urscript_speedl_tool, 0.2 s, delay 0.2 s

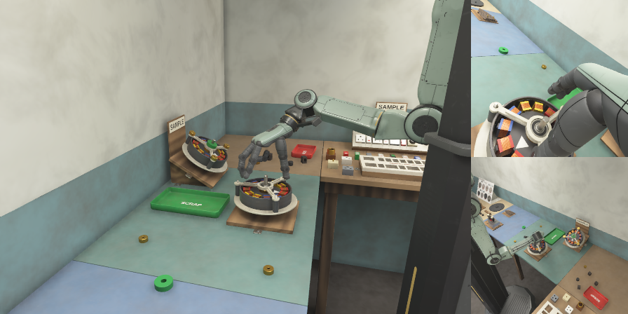R 92 374 944, -9 97 -22, -96 -15 -24, 115, tips 20 -13 147, 31 123 150, 8 125 150, -14 48 79. Base. Camera 512, 0 32 95, 100 0 0

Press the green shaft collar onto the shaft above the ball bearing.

speedl(in_tool([0.122, 0.158, -0.009, 0.10, -0.08, -0.13]), a=5)
rq_move(62)
set_thumb([0.000, 0.034, 0.000])
set_index([-0.001, -0.027, 0.000])
set_middle([0.000, -0.031, 0.000])
set_ring([0.000, 0.000, 0.000])
set_base([0.000, 0.000, 0.00])
